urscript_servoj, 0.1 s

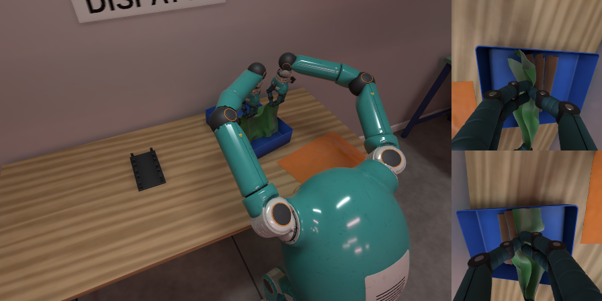R joints 130 56 -87 77 105 -88 -139, 608 -147 191, 17 1 -99, -98 -12 -17, 0, tips 0 -16 144, 12 -3 146, -12 -3 145. L joints 139 37 -96 67 -67 85 64, 588 12 195, 16 1 -99, 98 13 16, 0, tips 0 10 145, 12 -2 146, -12 -2 146. Torso joints 410. Base. Camera -227 548 977, 61 -32 -72, -46 -89 1
servoj([2.2728, 0.9793, -1.5161, 1.3371, 1.8289, -1.5409, -2.4184]) # right
rq_move(255) # right
set_thumb([0.000, -0.016, 0.144]) # right
set_index([0.012, -0.003, 0.146]) # right
set_middle([-0.012, -0.003, 0.145]) # right
servoj([2.4306, 0.6508, -1.6708, 1.1763, -1.1697, 1.4909, 1.1198]) # left
rq_move(255) # left
set_thumb([0.000, 0.010, 0.145]) # left
set_index([0.012, -0.002, 0.146]) # left
set_middle([-0.012, -0.002, 0.146]) # left
set_torso([0.410])
set_base([0.000, 0.000, 0.0000])

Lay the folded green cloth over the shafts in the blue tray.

servoj([2.2660, 0.9639, -1.5177, 1.3128, 1.8105, -1.5295, -2.4297]) # right
set_thumb([0.000, -0.011, 0.142]) # right
set_index([0.012, -0.007, 0.144]) # right
set_middle([-0.012, -0.004, 0.144]) # right
servoj([2.4221, 0.6388, -1.6775, 1.1507, -1.1866, 1.4828, 1.1035]) # left
set_thumb([0.000, 0.003, 0.142]) # left
set_index([0.012, 0.003, 0.144]) # left
set_middle([-0.012, 0.003, 0.144]) # left
